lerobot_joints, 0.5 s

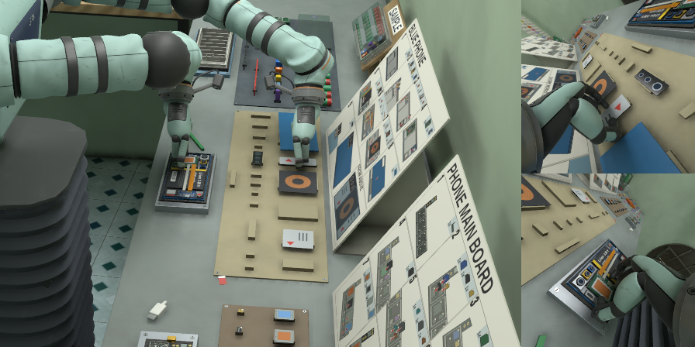R joints 103 3 -95 81 -133 133 -42, 375 54 19, 5 -1 -100, 2 -100 1, 25, tips 14 13 91, 14 65 92, 6 37 60. L joints 80 40 -76 59 139 -69 -47, 593 100 7, 0 1 -100, -3 100 1, 12, tips 14 -22 91, 15 -55 92, 5 -37 56. Torso joints 228. Base. Camera 530 -1356 853, -1 86 -52, 100 4 5
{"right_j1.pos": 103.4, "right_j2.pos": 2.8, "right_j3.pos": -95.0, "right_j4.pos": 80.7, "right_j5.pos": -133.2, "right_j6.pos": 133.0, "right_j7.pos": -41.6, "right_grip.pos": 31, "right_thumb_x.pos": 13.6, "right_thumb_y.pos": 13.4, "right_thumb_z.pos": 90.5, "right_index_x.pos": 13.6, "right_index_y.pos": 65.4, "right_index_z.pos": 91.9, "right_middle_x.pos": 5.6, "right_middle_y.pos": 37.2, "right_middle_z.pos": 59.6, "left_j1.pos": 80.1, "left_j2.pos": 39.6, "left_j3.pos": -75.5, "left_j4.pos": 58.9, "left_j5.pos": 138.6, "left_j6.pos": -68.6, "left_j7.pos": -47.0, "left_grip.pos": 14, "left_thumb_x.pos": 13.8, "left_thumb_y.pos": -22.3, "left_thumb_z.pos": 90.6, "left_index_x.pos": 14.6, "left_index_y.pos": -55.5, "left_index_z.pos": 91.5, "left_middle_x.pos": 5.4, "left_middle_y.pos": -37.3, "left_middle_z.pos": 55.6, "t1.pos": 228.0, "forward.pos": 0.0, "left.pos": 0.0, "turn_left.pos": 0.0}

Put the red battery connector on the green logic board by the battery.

{"right_j1.pos": 104.3, "right_j2.pos": 3.0, "right_j3.pos": -94.7, "right_j4.pos": 81.0, "right_j5.pos": -132.7, "right_j6.pos": 133.5, "right_j7.pos": -41.9, "right_grip.pos": 31, "right_thumb_x.pos": 13.6, "right_thumb_y.pos": 13.6, "right_thumb_z.pos": 90.9, "right_index_x.pos": 13.7, "right_index_y.pos": 64.7, "right_index_z.pos": 91.9, "right_middle_x.pos": 5.6, "right_middle_y.pos": 36.6, "right_middle_z.pos": 62.1, "left_j1.pos": 80.0, "left_j2.pos": 39.5, "left_j3.pos": -75.5, "left_j4.pos": 58.8, "left_j5.pos": 138.6, "left_j6.pos": -68.5, "left_j7.pos": -47.2, "left_grip.pos": 0, "left_thumb_x.pos": 13.6, "left_thumb_y.pos": -24.7, "left_thumb_z.pos": 89.4, "left_index_x.pos": 15.3, "left_index_y.pos": -50.8, "left_index_z.pos": 89.8, "left_middle_x.pos": 5.4, "left_middle_y.pos": -37.4, "left_middle_z.pos": 55.6, "t1.pos": 227.9, "forward.pos": 0.0, "left.pos": 0.0, "turn_left.pos": 0.0}
